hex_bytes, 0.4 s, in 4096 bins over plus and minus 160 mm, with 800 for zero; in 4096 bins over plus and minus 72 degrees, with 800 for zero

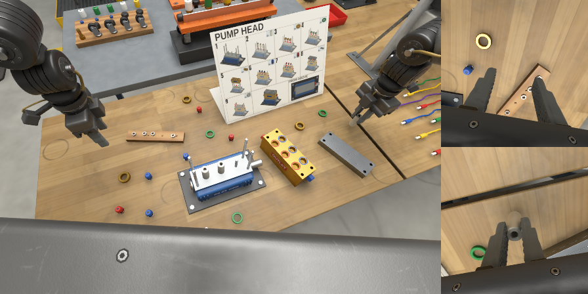R 476 567 443, 0 100 1, 34 1 -94, 18. L -323 472 310, 0 100 0, -34 0 94, 49. Base. Head 3 60. Camera 622, 0 87 50, 100 0 0

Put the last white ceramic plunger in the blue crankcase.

52B82955B800800800FFF8008008008008008008F0800800800800800
